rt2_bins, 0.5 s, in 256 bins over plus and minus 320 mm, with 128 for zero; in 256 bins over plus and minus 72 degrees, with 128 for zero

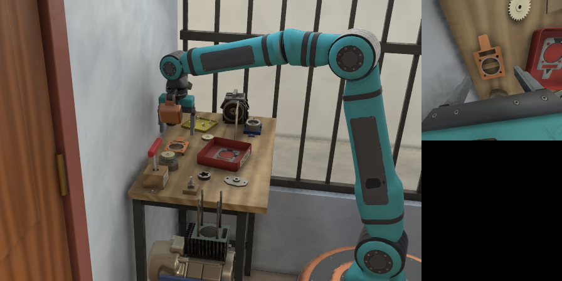R 698 -305 76, 0 0 -100, -99 16 0, 94. Base. Camera 590 1138 712, 0 -91 -42, -100 -1 3

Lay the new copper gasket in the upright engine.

0 128 128 126 128 128 128 38 128 128 128
